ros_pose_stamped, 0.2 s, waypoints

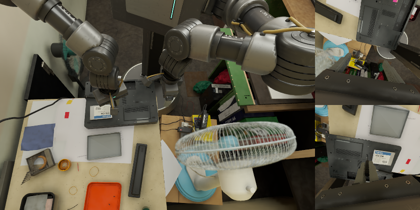R 466 -32 875, 0 0 -100, 74 -67 0, 10. L 371 148 927, 0 -1 -100, -91 -42 0, 92. Base. Camera 681 157 1529, -38 -3 -92, -32 94 10
right_pose: {position: {x: 0.4662, y: -0.0323, z: 0.8753}, orientation: {x: 0.915, y: 0.403, z: 0.001, w: 0.001}}
right_gripper: {position: 0.0100}
left_pose: {position: {x: 0.3707, y: 0.1478, z: 0.9272}, orientation: {x: 0.843, y: -0.538, z: 0.002, w: 0.003}}
left_gripper: {position: 0.0923}
base: {forward: 0.0000, left: 0.0000, turn_left: 0.000}

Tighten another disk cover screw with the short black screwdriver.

right_pose: {position: {x: 0.4631, y: -0.0349, z: 0.8762}, orientation: {x: 0.838, y: 0.545, z: 0.001, w: 0.001}}
right_gripper: {position: 0.0000}
left_pose: {position: {x: 0.3707, y: 0.1477, z: 0.9270}, orientation: {x: 0.843, y: -0.538, z: 0.002, w: 0.003}}
base: {forward: 0.0001, left: 0.0000, turn_left: 0.000}
